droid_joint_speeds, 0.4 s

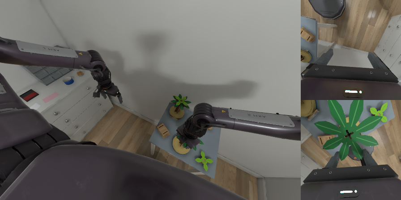R joints 85 33 -112 118 -70 -15 33, 339 -101 231, 0 0 -100, -64 -77 0, 70. L joints -42 121 18 108 -56 13 128, 427 389 317, 0 0 -100, 0 100 0, 110. Torso joints 902. Base. Camera 126 27 844, 57 19 -80, 32 -95 0

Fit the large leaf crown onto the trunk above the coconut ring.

[-0.03, -0.03, -0.01, -0.02, 0.01, -0.03, 0.02, 0.45, 0.00, 0.00, 0.00, 0.00, 0.00, 0.00, -0.01, 0.00, 0.000, 0.000, 0.000, 0.000]
